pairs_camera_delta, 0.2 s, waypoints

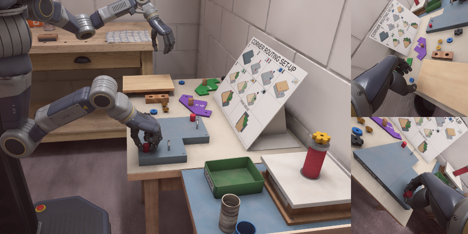R -91 90 908, -2 87 49, 91 -18 36, 11, tips 14 32 124, 25 57 125, 6 58 125, -10 43 56, -22 42 51. L -67 -306 1344, -2 87 49, -81 -30 51, 40, tips 15 -19 124, 21 -75 125, 4 -75 125, -12 -75 122, -28 -77 109. Base. Camera 572, 2 -87 -49

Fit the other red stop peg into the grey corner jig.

R: position x=-1 y=+9 z=+5 rotation rx=+0.0 ry=-0.1 rz=+0.1 grip=-11 thumb thumb_x=+5 thumb_y=+35 thumb_z=-16 index index_x=-4 index_y=-17 index_z=-8 middle middle_x=-1 middle_y=-17 middle_z=-8 ring ring_x=+0 ring_y=+0 ring_z=+0 little little_x=+1 little_y=-1 little_z=+1 | L: position x=+0 y=+0 z=+0 grip=+1 thumb thumb_x=+0 thumb_y=+0 thumb_z=+0 index index_x=+0 index_y=+0 index_z=+0 middle middle_x=+0 middle_y=+0 middle_z=+0 ring ring_x=+0 ring_y=+0 ring_z=+0 little little_x=+0 little_y=+0 little_z=+0 | base forward=+0 left=+0 turn_left=+0.0
